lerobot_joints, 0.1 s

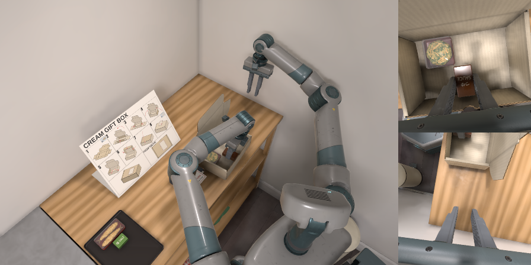R joints 106 50 -85 65 96 -109 -91, 676 -476 216, -2 6 -100, 95 32 0, 30. L joints 97 -16 -95 73 90 -88 108, 549 -239 43, 14 5 -99, 32 -95 0, 39. Torso joints 585. Base. Camera 9 372 1182, 50 -39 -77, -61 -79 0
{"right_j1.pos": 105.9, "right_j2.pos": 49.6, "right_j3.pos": -85.4, "right_j4.pos": 64.6, "right_j5.pos": 96.1, "right_j6.pos": -109.1, "right_j7.pos": -91.4, "right_grip.pos": 24, "left_j1.pos": 96.8, "left_j2.pos": -16.4, "left_j3.pos": -95.0, "left_j4.pos": 73.2, "left_j5.pos": 90.0, "left_j6.pos": -87.7, "left_j7.pos": 108.2, "left_grip.pos": 31, "t1.pos": 585.4, "forward.pos": 0.0, "left.pos": 0.0, "turn_left.pos": 0.0}

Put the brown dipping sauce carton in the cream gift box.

{"right_j1.pos": 106.0, "right_j2.pos": 49.5, "right_j3.pos": -85.4, "right_j4.pos": 64.5, "right_j5.pos": 96.1, "right_j6.pos": -109.3, "right_j7.pos": -91.4, "right_grip.pos": 24, "left_j1.pos": 96.1, "left_j2.pos": -16.5, "left_j3.pos": -96.9, "left_j4.pos": 73.3, "left_j5.pos": 89.9, "left_j6.pos": -85.8, "left_j7.pos": 108.5, "left_grip.pos": 29, "t1.pos": 584.3, "forward.pos": 0.1, "left.pos": 0.1, "turn_left.pos": 0.0}
